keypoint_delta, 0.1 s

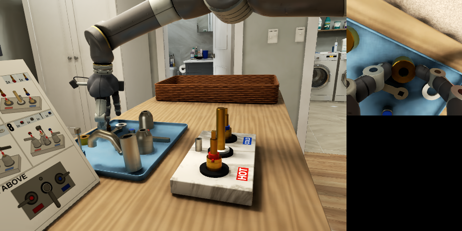R -245 246 778, -12 99 5, -7 -6 100, 33, tips 0 -30 175, 30 112 168, 0 26 178, -30 114 165. Base. Camera 1117, -1 28 96, 100 5 0

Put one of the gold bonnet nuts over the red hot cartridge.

R501495500498499514500501485t500512497i500493504m500483495r500492505 B500500500
